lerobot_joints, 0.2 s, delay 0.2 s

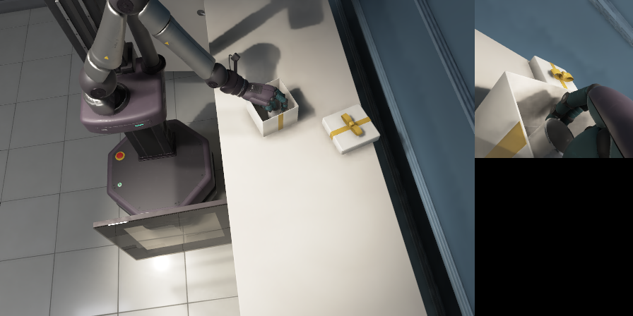R joints -92 33 -12 115 14 -26 -1, 156 548 547, 12 34 -93, 29 89 36, 45, tips 15 16 124, 24 75 125, 6 77 125, -10 43 56, -22 42 51. Torso joints 579. Camera 927 432 1706, -46 -2 -89, 12 99 -9
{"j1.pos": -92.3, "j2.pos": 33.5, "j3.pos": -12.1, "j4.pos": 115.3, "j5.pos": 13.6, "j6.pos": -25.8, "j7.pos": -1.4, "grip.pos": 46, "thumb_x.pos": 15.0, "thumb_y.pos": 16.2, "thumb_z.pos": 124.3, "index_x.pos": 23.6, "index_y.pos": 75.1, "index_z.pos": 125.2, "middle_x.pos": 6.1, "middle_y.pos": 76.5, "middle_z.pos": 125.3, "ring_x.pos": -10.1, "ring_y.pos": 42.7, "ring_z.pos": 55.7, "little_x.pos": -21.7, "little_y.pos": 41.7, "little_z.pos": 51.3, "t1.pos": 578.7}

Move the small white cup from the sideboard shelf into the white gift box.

{"j1.pos": -92.3, "j2.pos": 33.5, "j3.pos": -12.0, "j4.pos": 115.4, "j5.pos": 13.6, "j6.pos": -26.0, "j7.pos": -1.4, "grip.pos": 52, "thumb_x.pos": 15.2, "thumb_y.pos": 12.6, "thumb_z.pos": 124.3, "index_x.pos": 23.8, "index_y.pos": 78.6, "index_z.pos": 125.4, "middle_x.pos": 6.1, "middle_y.pos": 79.9, "middle_z.pos": 125.3, "ring_x.pos": -10.4, "ring_y.pos": 42.2, "ring_z.pos": 55.8, "little_x.pos": -21.1, "little_y.pos": 41.0, "little_z.pos": 52.2, "t1.pos": 578.7}
